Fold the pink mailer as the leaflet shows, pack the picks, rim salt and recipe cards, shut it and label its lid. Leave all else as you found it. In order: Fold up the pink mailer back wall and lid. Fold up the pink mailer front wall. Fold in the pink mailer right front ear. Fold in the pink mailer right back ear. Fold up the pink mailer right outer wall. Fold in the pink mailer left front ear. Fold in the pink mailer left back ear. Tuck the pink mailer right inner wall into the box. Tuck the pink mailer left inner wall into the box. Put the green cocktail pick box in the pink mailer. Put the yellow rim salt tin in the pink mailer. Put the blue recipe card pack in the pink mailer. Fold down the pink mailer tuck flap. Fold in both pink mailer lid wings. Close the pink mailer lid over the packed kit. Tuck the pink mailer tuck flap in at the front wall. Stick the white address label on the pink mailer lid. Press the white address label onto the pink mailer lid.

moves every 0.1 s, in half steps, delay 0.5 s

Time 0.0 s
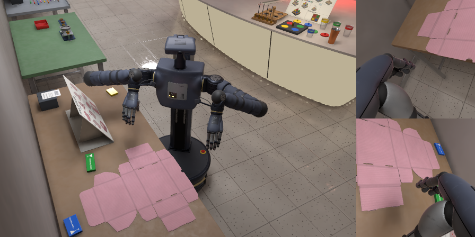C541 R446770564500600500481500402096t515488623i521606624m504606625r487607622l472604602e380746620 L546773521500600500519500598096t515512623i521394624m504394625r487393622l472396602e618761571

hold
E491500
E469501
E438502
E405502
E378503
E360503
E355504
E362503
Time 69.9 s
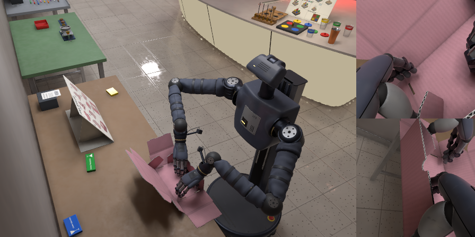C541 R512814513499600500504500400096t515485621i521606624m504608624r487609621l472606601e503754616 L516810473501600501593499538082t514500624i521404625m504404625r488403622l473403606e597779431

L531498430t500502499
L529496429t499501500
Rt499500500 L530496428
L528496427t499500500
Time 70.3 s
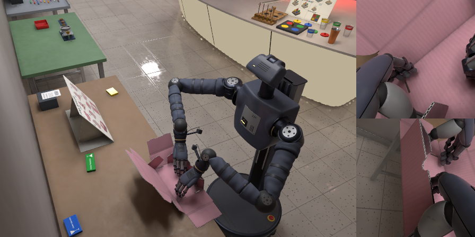C541 R512814513499600500504500400096t515485622i521606624m504609624r487609621l472606601e503754616 L517810471505600502590495543082t516500625i521404625m504404625r488403622l473403606e600777428

L521494428501502498500
L481488427504506493500
Rt499500500 L439486435506508488500
Rm501495501 L424486468505506487500
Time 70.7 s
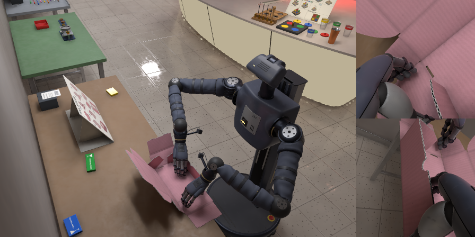C541 R512814513499600500504500400096t516487622i521606624m504608624r487609621l472606601e503754616 L524810456504600502590495543084t516503624i521404625m504404625r488403622l473403606e613774422

Rt499500500 L435492505504502488500
L477498533502500492500e457494514
L517502547502498496500e495498502
L542506546
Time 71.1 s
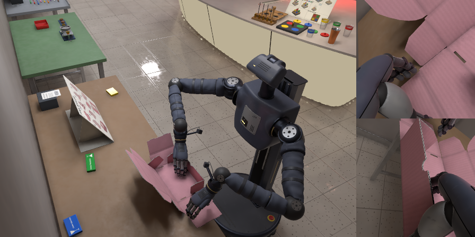C541 R512813513499600500504500400096t515486622i521606624m504608624r487609621l472606601e503754616 L524808441508600504591491541083t515502624i521404625m504404625r488403622l473403606e615770420

L548508547
Rm501496501 L541508552i501501500
L527504558i501502500
L504504563
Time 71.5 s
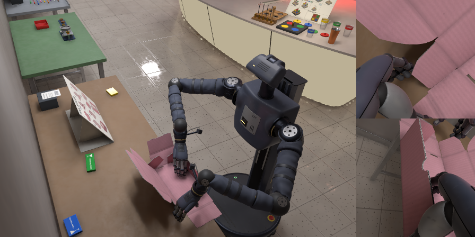C541 R512814513499600500504500400096t515486622i521606624m504608624r487609621l472606601e503754616 L515806443516599507591483539084t515502624i521404625m504404625r488403622l473403606e606769422

L483502565500500500500
L470504563497496505500i501500501
Rm501496502 L467506560493490510500
L468508558491488513500
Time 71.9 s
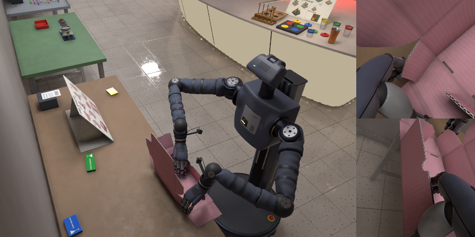C541 R512814513499600500504501400096t515486622i521606624m504608624r487609621l472606601e503754616 L524807452515599507590483540084t515502624i520403625m504404625r488403622l473403606e609771422

L470510554492488516500e457514532
L479506537495492511500
L491502513497496505500
Rm501496501 Li501499499
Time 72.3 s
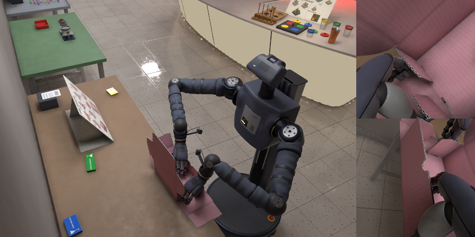C541 R512814513499600501504501400096t515485622i521606624m504608624r487609621l472606601e503754616 L521808466512599506590486542083t515502624i521405626m504404625r488403622l473403606e600775427

Lt502501500
Li500498499
Rt500501500
hold
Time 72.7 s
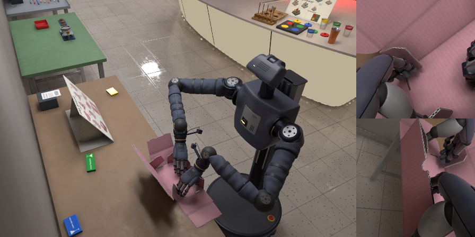C541 R512814513499600500504500400096t515486622i521606624m504608624r487609621l472606601e503754616 L516809476503600502587496549082t514502624i521405626m504404625r488403622l473403606e593777432

Rm501497501 Li500498500
hold
Rt500499500 Li500498500
hold
Lt500501500i499498500
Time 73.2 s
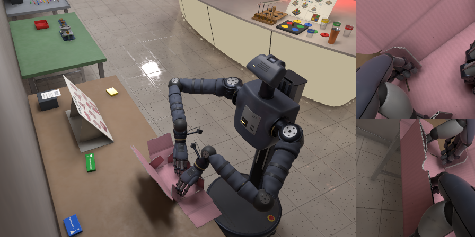C541 R512814513499600500504501400096t515487622i521606624m504608624r487609621l472606601e503754616 L516809475503600502587497549083t515502624i521405625m504404625r488403622l473403606e594777432

Rt499501500m501497502
hold
Rt499502500 Li500499499
hold
hold
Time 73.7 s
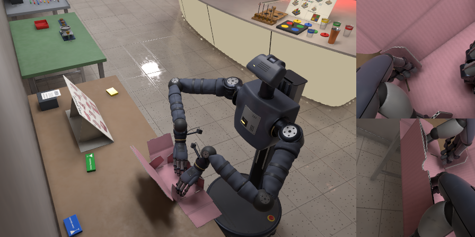C541 R512814513499600501504501400096t515486622i521606624m504608624r487609621l472606601e503754616 L516809475503600502587497549084t515502625i521404626m504404625r488403622l473403606e594777432

Rt500500501m501497501
Lt500500499
hold
Li501500500
Rm501497501 L503500495t499501500
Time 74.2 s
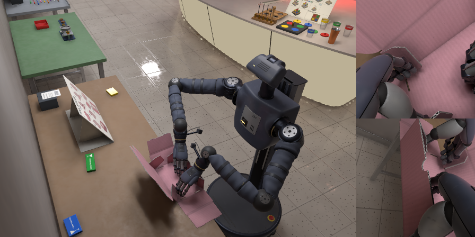C541 R512813513499600500504500400096t515488622i521606624m504608625r487609621l472606601e503754616 L516809475503600501587497549084t515503625i520404625m504404625r488403622l473403606e594777432

Rt500501500 L517500471
L535500444t499502500i501499501
L543494428
Rt499499499 L545488424t500501500i500500501
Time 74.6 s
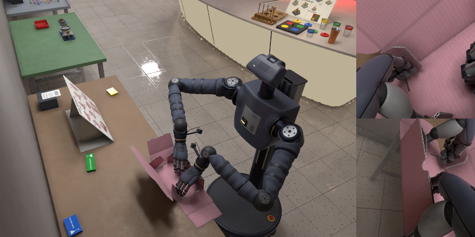C541 R512813513499600500504500400096t515487623i521606624m504609625r487609621l472606601e503754616 L516809475503600501587497550082t515501624i520404625m504404625r488403622l473403606e594777432

L544486426i499501500e574472461
L540482430500502500500t500499500
Rm501497501 L523470451498514504500
L505464476496528507500
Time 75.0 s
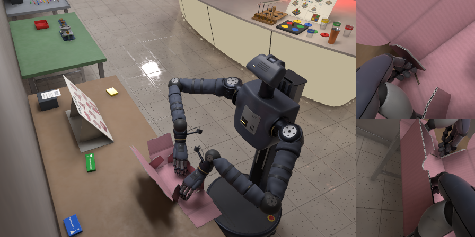C541 R512813513499600500504500400096t516488623i521606624m504608624r487609621l472606601e503754616 L522809465503600501587497550084t515503624i522403626m504404625r488403622l473403606e604776426

L496462489498536508500
L495462493498536508500
L496464496497536510500
L496466500499536511500
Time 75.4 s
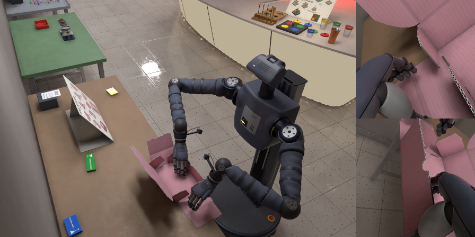C541 R512813513499600500504501400096t515487622i521606624m504608624r487609621l472606601e503754616 L530804452502600501589498546083t515502624i521404626m504404625r488403622l473403606e619770419

L493468505500536509500
L491470509502536510500
L492474512503534508500
L493476514503534508500
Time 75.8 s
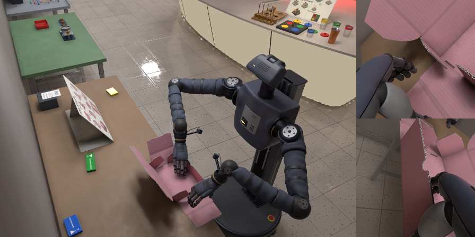C541 R512814513499600501504501400096t515487622i521606624m504608624r487609621l472606601e503754616 L530796450495600499598505520083t515502624i521404626m504404625r488403622l473403606e625766416

L491476518503536508500
Rm500498500 L489476517502536510500
Rt500501500m500498501 L488476519502536510500
L491476518503536508500
